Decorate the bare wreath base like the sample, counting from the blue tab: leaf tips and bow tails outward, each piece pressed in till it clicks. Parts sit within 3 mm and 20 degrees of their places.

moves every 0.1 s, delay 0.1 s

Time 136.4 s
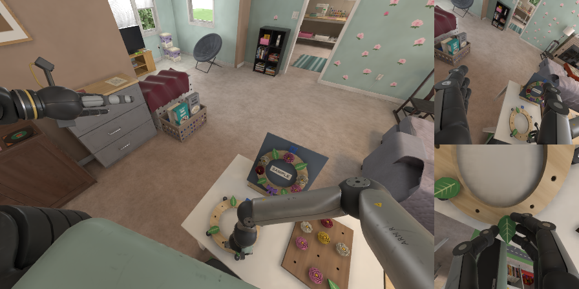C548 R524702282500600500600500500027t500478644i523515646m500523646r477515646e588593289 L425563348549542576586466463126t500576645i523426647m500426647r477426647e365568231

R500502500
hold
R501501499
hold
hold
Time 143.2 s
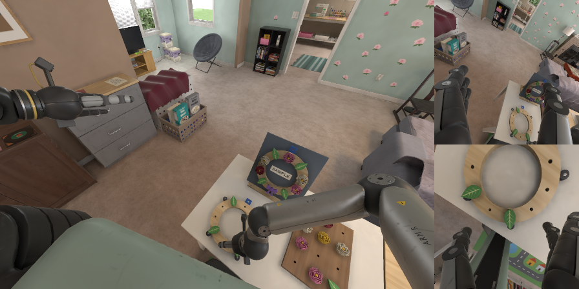C548 R524690283490598517599509505126t500427645i523601630m500572647r477603629e597587287 L425563348549542576586466463126t500576645i523426647m500426647r477426647e365568230

R521502491500517504500t500511500m500490500
R527502488500523503500t500509500m500490500
R531502487500526501500t500507500m500489500
R533503486500528499500t500506500m500489500
R533503486500528498500t500506499m500489499
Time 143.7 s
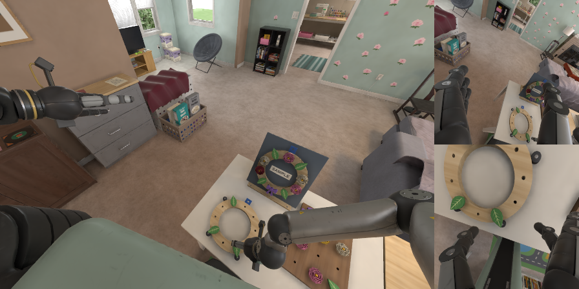C548 R535690279491598519595514471098t500440646i523601631m500556647r477603629e611589278 L425563348549542576586466463126t500576645i523426647m500426647r477426647e365568231

R534503487499528497500t500507499m500489499
R534503487499529497500t500507499m500489500
R534503487499529497500t500508500m500489501
R534503487499529497500t500509500m500488500
R534503487499528497500t500509500m500495500
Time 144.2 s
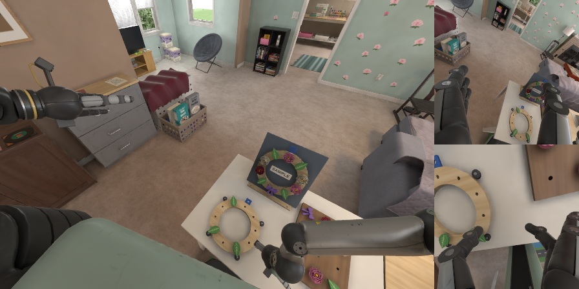C548 R554691272505598518567510426072t500449645i523601631m500539647r477603629e619591269 L425563348549542576586466463126t500576645i523426647m500426647r477426647e365568231

R534503487499528497500t500509500m500495500e513495487
R534503487499529498500t500509500m500497500e514493485
R534503487499529498500t500510500m500497500e517493482
R534504487499528498500t500503500e519493478
R534503487499528499500t500508499i500500499m500485497r500498501e517490476
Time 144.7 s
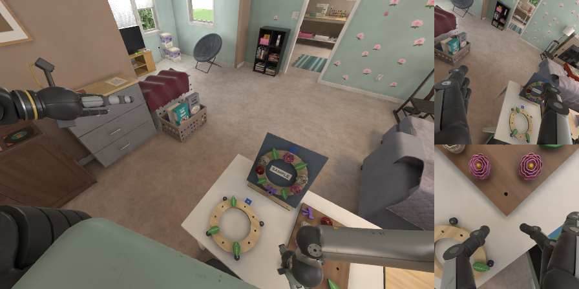C548 R572692265517598510519506402052t500461645i523601631m500531647r477603629e627589260 L425563348549542576586466463126t500576645i523426647m500426647r477426647e365569231

R534503487499528499500t500501500i500502498m500499500r500499500
R535503488499529499500t500504500i500502498r500501499
R534503487499529500500t500503500i500503498
R534503487499529500500i500504496
R534503488499528500500i500503497
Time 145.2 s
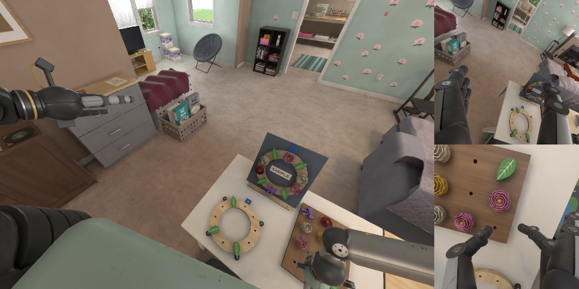C548 R591693259521598497466504406044t500466645i523600632m500528647r477603629e637584244 L425563348549542576586466463126t500576645i523426647m500426647r477426647e365569231

R534503487498528500500
R534503487498528500500
R534502488498528499500
R531502489497526499500
R526503490497522500500e504490487
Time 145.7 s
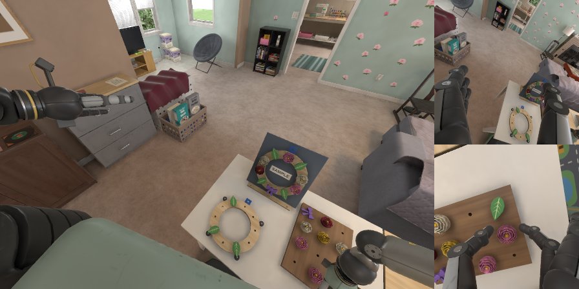C548 R609694253516597484423502437044t500468645i523603629m500529647r477603629e643578229 L425563348549542576586466463126t500576645i523426647m500426647r477426647e365569231

R519504493498515500500
R511506496498509500500
R505509497
R501511499
R500510499
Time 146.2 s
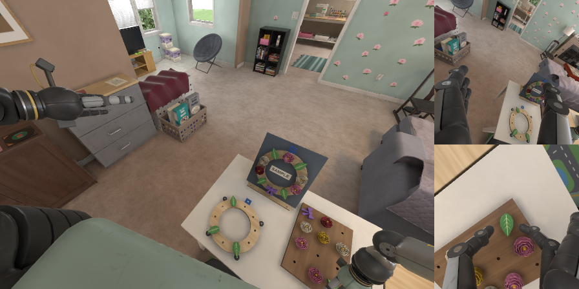C548 R618697249511597476409500458044t500468645i523603629m500529647r477603629e643577225 L425563348549542576586466463126t500576645i523426647m500426647r477426647e365569231

R500507499
R500504499
R499503499
hold
hold
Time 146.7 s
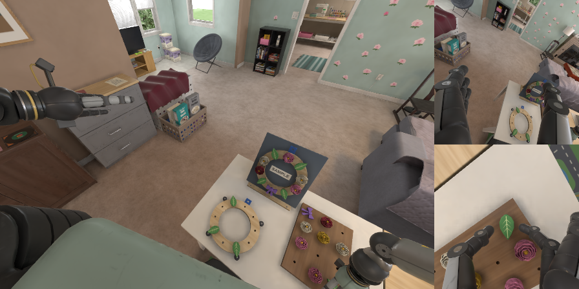C548 R618700249511597476409500458044t500468645i523603629m500529647r477603629e643578227 L425563348549542576586466463126t500576645i523426647m500426647r477426647e365569231

hold
R501510500
R501518500
R500518499
R500515499
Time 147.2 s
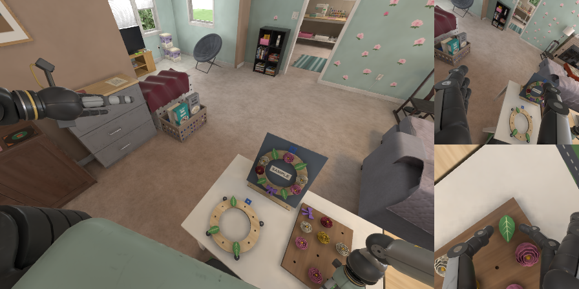C548 R618705250511597476409500458044t500468645i523603629m500529647r477603629e642580228 L425563348549542576586466463126t500576645i523426647m500426647r477426647e365569231

R500512499
R500508499
R500504499
hold
hold
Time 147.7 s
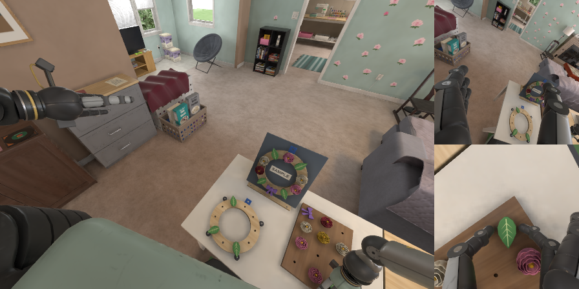C548 R618709249511597476409500458044t500468645i523603629m500529647r477603629e641583230 L425563348549542576586466463126t500576645i523426647m500426647r477426647e365569231

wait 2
Rt500503500m500496500
Rt500507500m500493500
Rt500510500m500490500
Rt500507500m500495500
Rt500505500m500495500
Rt500510496i500497502m500482493r500497503
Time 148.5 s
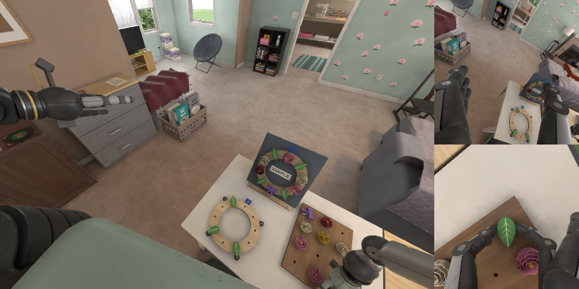C548 R618709250511597476409500458031t500475645i523603629m500523647r477603629e641583230 L425563348549542576586466463126t500576645i523426647m500426647r477426647e365569231

Rt500522491i500494505m500465483r500494505
Rt500529486i500494505m500457474r500494505
Rt500528487i500494505m500459476r500494505
Rt500529487i500494505m500458476r500494505
R500498499i500493505m500457475r500494505
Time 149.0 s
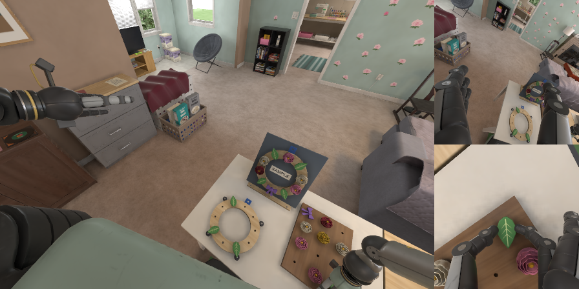C548 R618709250511597476409500458027t500477644i523596635m500521646r477597634e641583230 L425563348549542576586466463126t500576645i523426647m500426647r477426647e365569231

R500492499i500493504m500456474r500493505
R500484499t500529487i500493504
R500478499i500493504
R498476502501502500500i500493504m500457475r500498501
R494478505502504500500i500493504r500497501
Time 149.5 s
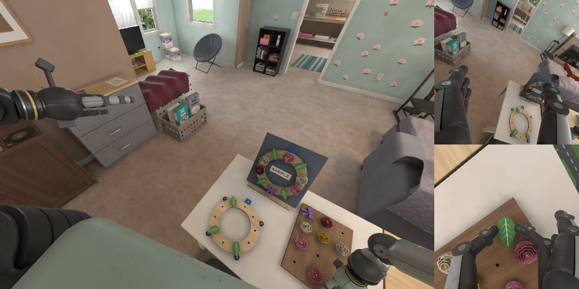C548 R618702249511597477409500458027t500477644i523587640m500521646r477589640e643579227 L425563348549542576586466463126t500576645i523426647m500426647r477426647e365569231

R487485512502509500500i500493503r500497502
R479493521501516501500r500496502e497501519
R470499530500521502500r500495502e494505530
R465501536500525502500r500498501e491509533
R462502538500527502500r500497501e489511533
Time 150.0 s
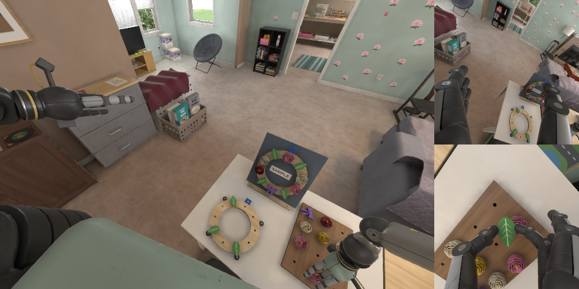C548 R607695261503597477401499484027t500477644i523577645m500521646r477582643e642578232 L425563348549542576586466463126t500576645i523426647m500426647r477426647e365569231

R461501538500528502500r500496502
R461500539499528502500
R461501539499528502500
R461501539499528502500
R462501538499528502500
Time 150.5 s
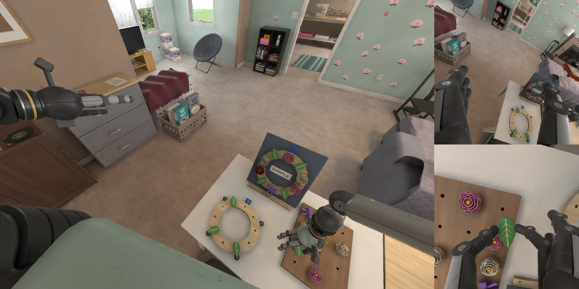C548 R585695282487597478407496536027t500477644i523577645m500521646r477579645e634585249 L425563348549542576586466463126t500576645i523426647m500426647r477426647e365568231

R461501538499528502500
R462501538499527501500e481510524
R461501538499528500500e478510525
R461501539498528499500e476511524
R463501536498527499500e475511523
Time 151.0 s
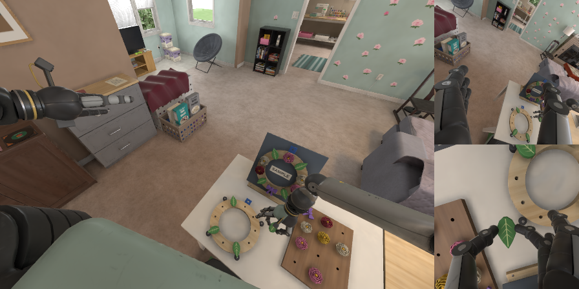C548 R564695303476596485438497578027t500477644i523577645m500521646r477579645e624592262 L425563348549542576586466463126t500576645i523426647m500426647r477426647e365569230

R467501532499524498500
R474504525500519498500
R483508515500512498500
R492512508500506499500
R498515502
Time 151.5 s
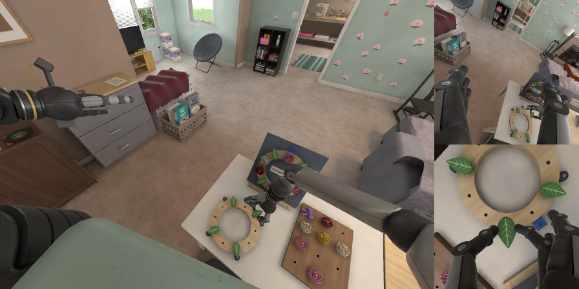C548 R550696316475596491467500594027t500477644i523577645m500521646r477579645e611598271 L425563348549542576586466463126t500576645i523426647m500426647r477426647e365569230

R500515499
R501512499501500500500
R501508499
hold
R500502499
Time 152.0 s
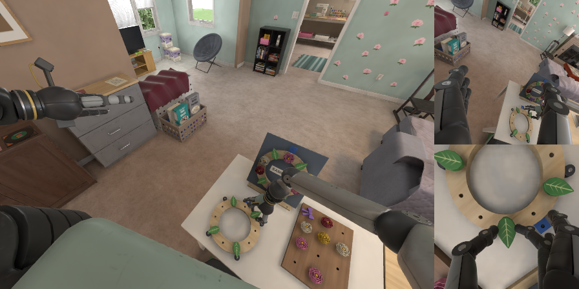C548 R549703317475596492469500595027t500477644i523577645m500521646r477579645e608601272 L425563348549542576586466463126t500576645i523426647m500426647r477426647e365569230

hold
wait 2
R501503500
R501504500
R500505500
R500506500
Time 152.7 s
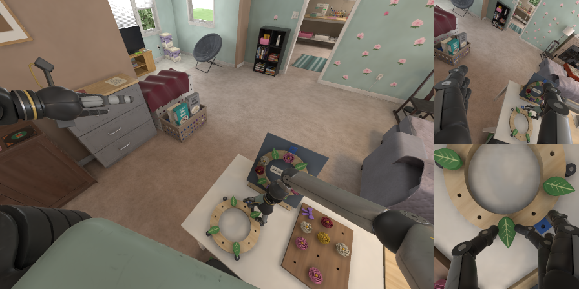C548 R549704318475596492469500595027t500477644i523577645m500521646r477579645e608602272 L425563348549542576586466463126t500576645i523426647m500426647r477426647e365569230

R501506499
R501506499
R501506499
R500506499
hold
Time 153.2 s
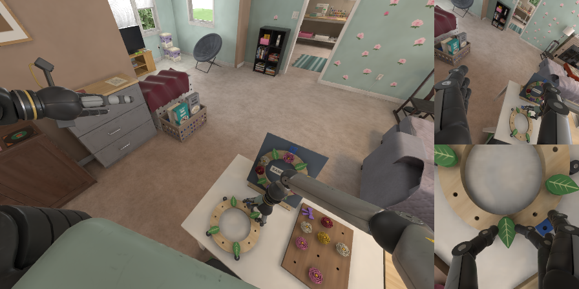C548 R549707318475596492469500595027t500477644i523577645m500521646r477579645e606603272 L425563348549542576586466463126t500576645i523426647m500426647r477426647e365569230

hold
hold
R501503499t500515495m500476491
R501505499t500501500m500499500
R500505499t500499500m500501500
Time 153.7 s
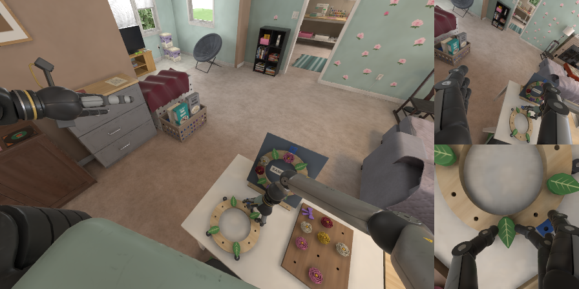C548 R549708318475597492469500595027t500477644i523577645m500521646r477579645e606603272 L425563348549542576586466463126t500576645i523426647m500426647r477426647e365569230

R500503499
Rt500500499
Rt500499500i500502499m500501500r500502499
R501500499t500497500m500503500
R501498499t500496500m500504500
R500494499t500497500m500503500
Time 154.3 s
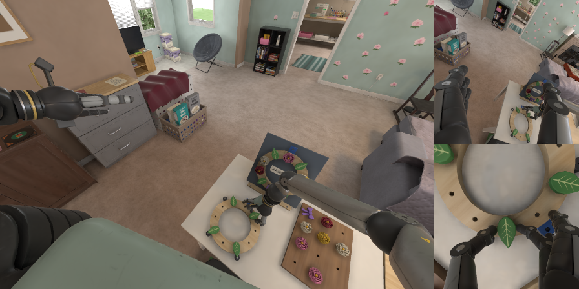C548 R549709318475597492469500595032t500474644i523578644m500524646r477579645e605604272 L425563348549542576586466463126t500576645i523426647m500426647r477426647e365569230

R500492499t500499500i500510495r500511494
R501493499i500513493r500514492
R501495499t500499500i500517490r500513492
Rr500511492
Ri500510493r500509492
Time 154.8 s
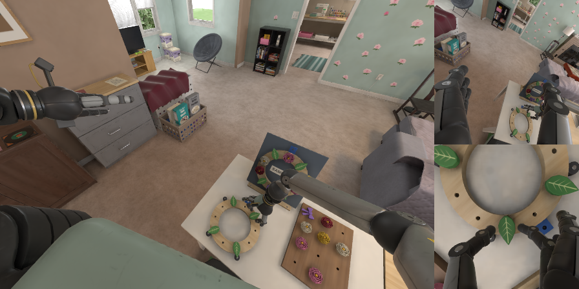C548 R549705318475596492469500595039t500471644i523591638m500527647r477592638e607602272 L425563348549542576586466463126t500576645i523426647m500426647r477426647e365569230

Ri500507495r500508494
hold
Rt500501500i500502498m500498500
Rt500504500m500495500
Rt500508500m500492500
